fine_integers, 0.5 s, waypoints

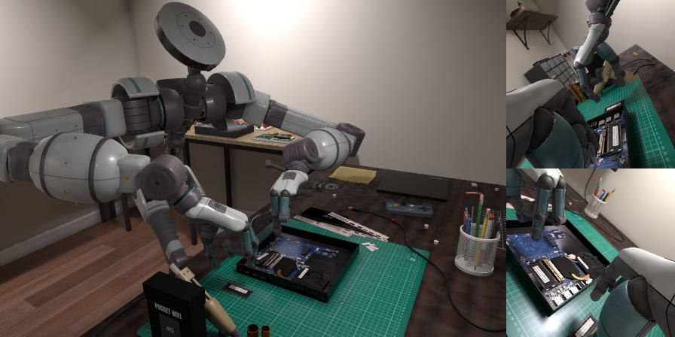R 685 -229 818, 4 7 -100, 71 70 8, 39, tips 21 17 153, 22 98 154, 9 55 93. L 643 -45 818, 23 -33 -92, -52 75 -40, 0, tips 29 -55 100, 26 -59 153, 8 -54 93. Base. Camera 1281 -628 1273, -75 59 -31, 62 78 -3
68515,-22851,81831,12024,28906,1219,3852,2108,1741,15341,2170,9810,15438,882,5456,9317,64339,-4548,81824,-8783,28293,-5923,0,2944,-5456,9973,2587,-5931,15348,821,-5442,9340,0,0,0

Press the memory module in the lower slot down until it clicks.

68176,-25699,81322,18214,25402,979,3875,2120,1703,15344,2171,9782,15440,882,5417,9283,65539,-10084,80319,-7860,28706,-5962,0,2947,-5478,9923,2570,-5828,15381,812,-5415,9391,-3,13,-1
